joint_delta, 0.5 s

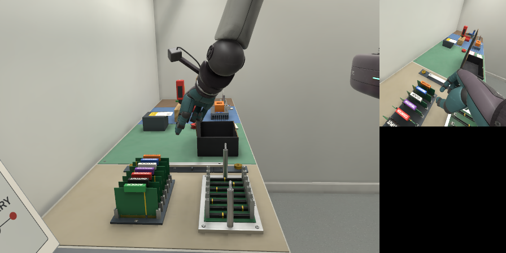R joints -11 49 -3 112 76 -33 13, 566 -30 186, 43 12 -90, 24 -97 -2, 6, tips 15 31 124, 15 61 125, 6 44 75, -10 40 66, -21 39 60. Torso joints 905. Base. Camera 410 644 385, 18 -95 -27, -98 -17 -3

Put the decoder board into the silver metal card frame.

R475541511470556440559501t500500500i500501500m500500500r500500500l500500501 B500500500
